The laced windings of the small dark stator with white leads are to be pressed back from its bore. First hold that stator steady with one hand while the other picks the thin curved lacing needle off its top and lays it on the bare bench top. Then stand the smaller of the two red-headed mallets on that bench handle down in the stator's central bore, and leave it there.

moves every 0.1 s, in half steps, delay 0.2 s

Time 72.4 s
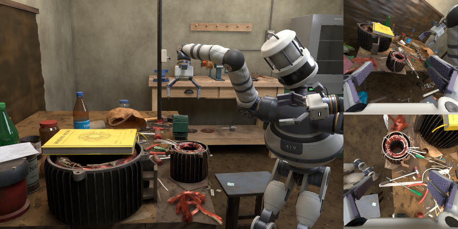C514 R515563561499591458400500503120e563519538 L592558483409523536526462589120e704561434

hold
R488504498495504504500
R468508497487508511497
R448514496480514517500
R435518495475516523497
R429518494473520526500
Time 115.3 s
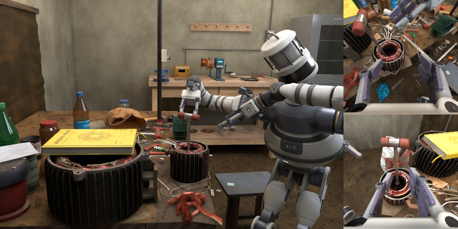C514 R519576536484552416402500519040e555582636 L555578515433561542553500585084e642543444

R499498502
hold
hold
hold
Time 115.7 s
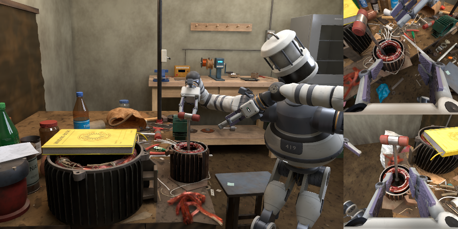C514 R518575537484557419402500519040e553580634 L555578515433561542553500585084e642543444

hold
hold
hold
hold
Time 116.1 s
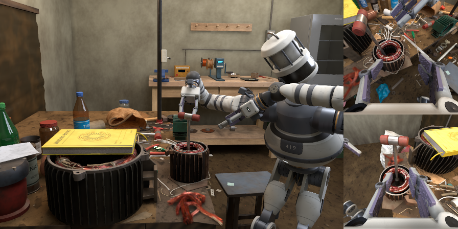C514 R518575537484557419402500519040e553580634 L555578515433561542553500585084e642543444

hold
hold
hold
hold
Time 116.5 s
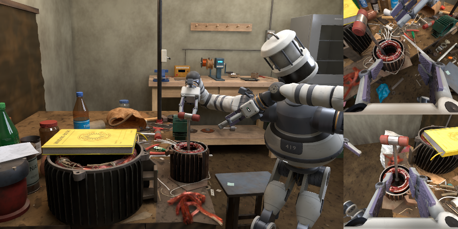C514 R518575537484557419402500519040e553580634 L555578515433561542553500585084e642543444

done
